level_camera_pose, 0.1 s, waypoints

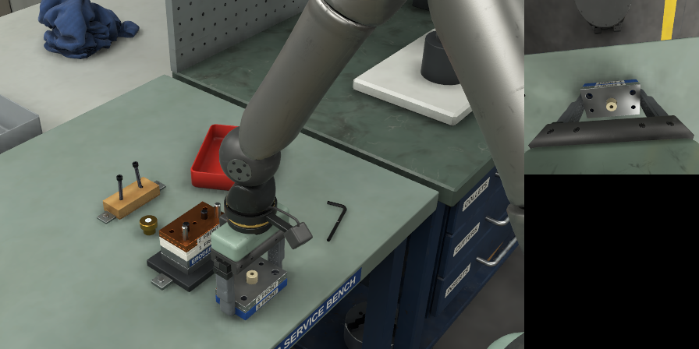R -14 725 754, 0 100 0, -65 0 -76, 92. Camera 741, 0 58 82, 100 0 0
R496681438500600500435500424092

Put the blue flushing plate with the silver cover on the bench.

R497681438500600500435500424075
